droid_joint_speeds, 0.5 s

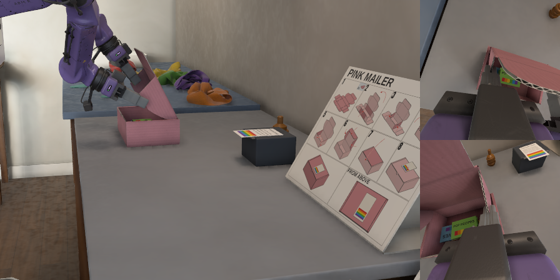R joints 106 25 45 124 -133 -94 161, 518 -101 128, 87 -4 -48, -8 -100 -5, 2. L joints 121 30 49 120 -101 -68 126, 524 108 164, 59 3 -81, 11 -99 4, 2. Torso joints 755. Base. Camera 304 -1638 401, 25 94 -24, 97 -26 1

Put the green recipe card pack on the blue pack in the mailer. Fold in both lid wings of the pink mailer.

[-0.14, 0.05, 0.00, -0.01, -0.18, -0.13, 0.00, 1.00, -0.04, 0.01, -0.04, 0.09, -0.22, -0.09, 0.17, 1.00, 0.001, 0.000, 0.000, 0.000]
